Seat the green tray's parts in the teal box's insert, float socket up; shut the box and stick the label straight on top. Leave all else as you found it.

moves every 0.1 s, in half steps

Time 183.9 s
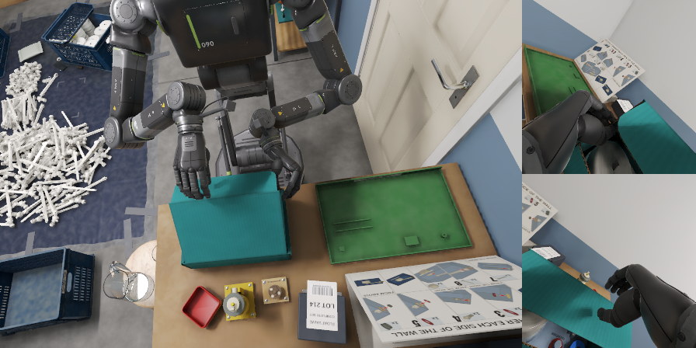C565 R442670316503588453507453412044t515517625i521577626m504577626r488577622l473579610e371680367 L488695318476529407403500525001t516463624i521446626m504447625r488445620l472449609e539697409

R496512498503502499500t500481500i500518500m500518500r500517500l500516497 Lt500501500i500498500m500497500r500497500l500497500
R499508497504502500500t500486500r500515499l500512497 L498498510500500500500t500502500i500498500m500497500r500496500l500496500
R499506497506502501500m500508499 L499498535t499508500i500487500m500491500r500490501l500488500
R499504497506500501500t500497499l500503499 L503498561501502498500t499510500i500487498m500489500r499489502l500485500
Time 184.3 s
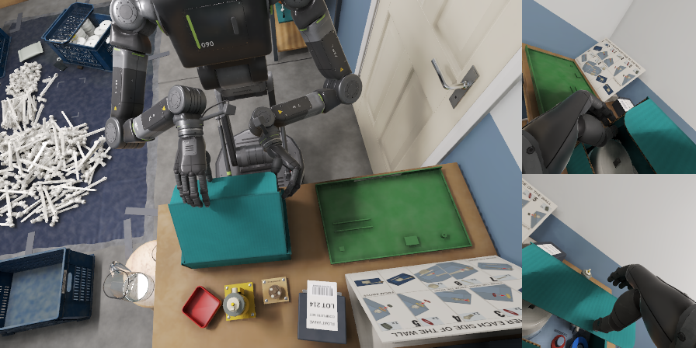C565 R442672315503590456506456410080t515499625i521594626m503594626r488595621l472595607e372680367 L487695321475529408403500526008t516465624i521442626m504442625r488440620l472444609e539698411

R500502500504500500500t500498499l500501500 L515496577503504488500m500491501l500488500e540496542
R500502500504500500500l500501500 L526492573503508479500i500497500l501493500e555482538
R501502498506500501500t500499500 L536490545504512471500i500501501r499500500
R501504498506500501500 L539490516507514466500r500501500
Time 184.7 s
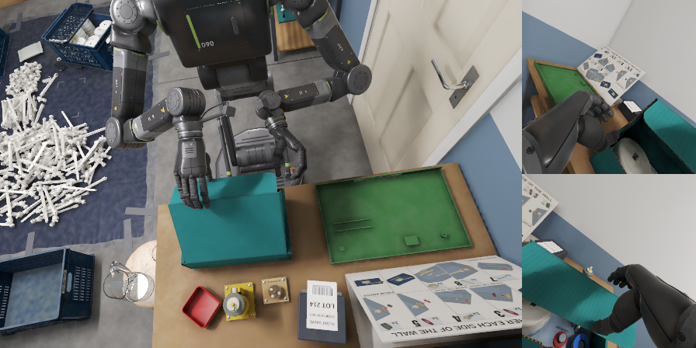C565 R442673315503591460506460409082t515497624i521595626m503596625r488596621l472596606e372680367 L492694335475535410405511531025t515473624i521432626m504434625r487432622l473431609e549695419

R501504498506500501500t500501500 L539490491508514464500
R499508497504500500500 L537490482510516465500
R498516499504500500500 L537488477510516465500
R498526504504500500500 L536488479508516464500e547448493
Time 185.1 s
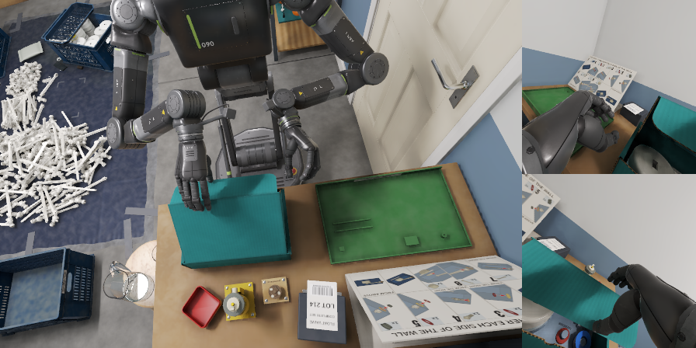C565 R442675314503593463506463407081t515498624i521595626m503596625r488596621l472596607e373681367 L500693332475546415415531542025t515474624i521433626m504434625r488433621l473431609e559687419

R498534505504500500500 L532486477508516464500e543450493
R498538504504500500500 L527486475508514464500e535454492
R499542502504500500500 L522486471507514466500
R498544499506500501500t501500501 L517488468507516466500
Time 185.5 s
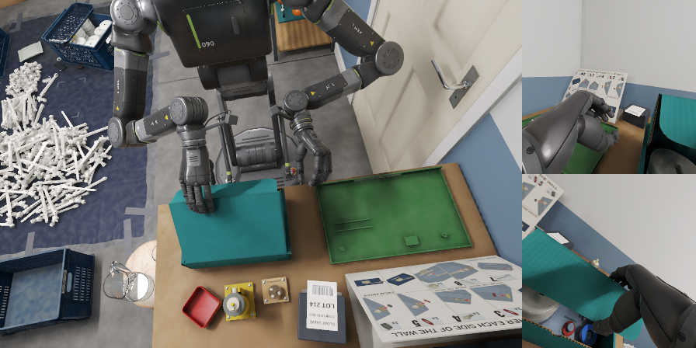C565 R442682315503594466506466406083t514498624i521596625m503596625r488596621l472596607e371683370 L506691327480556420430548552025t515474624i521433626m504434625r488433621l473431609e566677417

R498548499508500502500i500499500m501499501 L511488466508516464500
R499544497508500502500e491508509 L508486464508516464500
R499530497i500499500r500498500l500499500 L505486460510514465500
R496514498t500510501i500496501m500497500r500495500l500496502 L505486460510514465500
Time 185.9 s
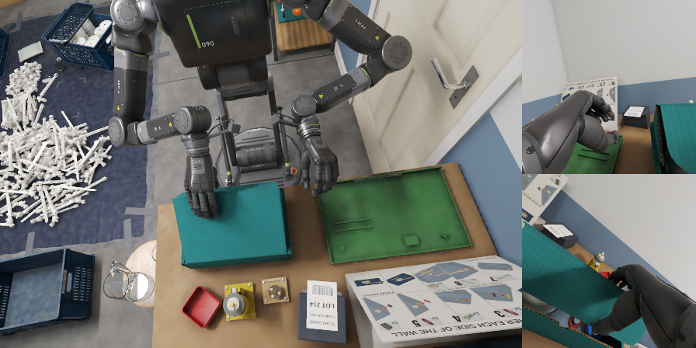C565 R442690315502595470507470405087t515495624i521597625m504597625r488596621l473595607e370685372 L509689319486565425450560562025t515474624i521433626m504434625r488433621l473431609e569671414

Rl500497501 L503486460508516464500
Ri500496501 L505486460508516464500e507468475
Rt500505500i500495500m499496500 L504486462508516464500e504468473
L502486461508514464500e504468473
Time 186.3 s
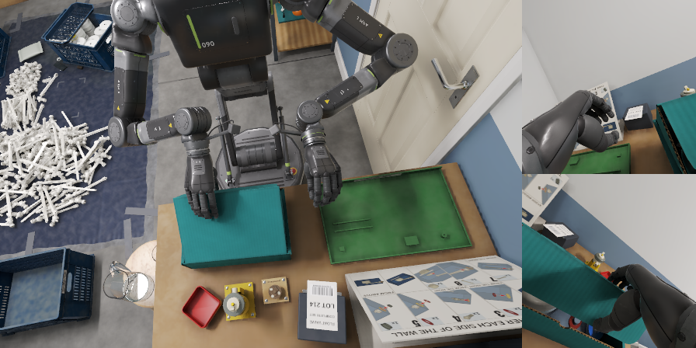C565 R442690315502595470507470405079t515501625i521595626m504595625r488593621l473592608e370686372 L510687311496572430473567570025t515474624i521433626m504434625r488433621l473431609e570665408

Rt500504500i500496500r500498501l500499501 L502486461509514467500
Rm500498500 L501486463508514468500
L501490478506510478500
Rt500503500i500498500r500499500
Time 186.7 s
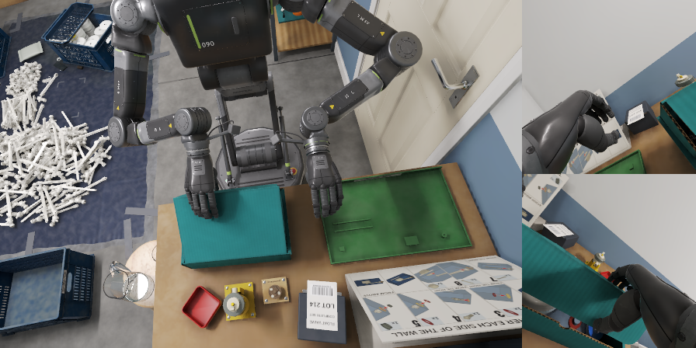C565 R442690314502595470507470405078t515501625i521594625m504594625r488592622l473591608e370685372 L511685304506575434494566575025t515474624i521433626m504434625r488433621l473431609e570660404

Rt500501500m500499500r500500499
Ri500499500
Rt500499500
Ri500500501m499500500r500499501
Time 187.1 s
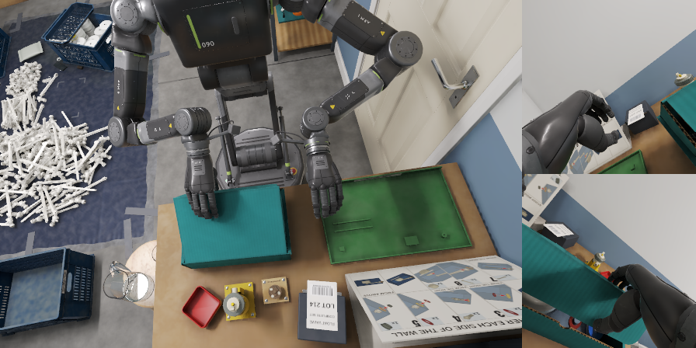C565 R442690314502596470507470405079t515500624i521594625m504595625r488592621l473591608e370685372 L511685304506575434495566575025t515474624i521433626m504434625r488433621l473431609e570660404

Rr500498501
Rr500499500
Rr500501500 L495498502
Rt500499500m501500500
Rr499500500
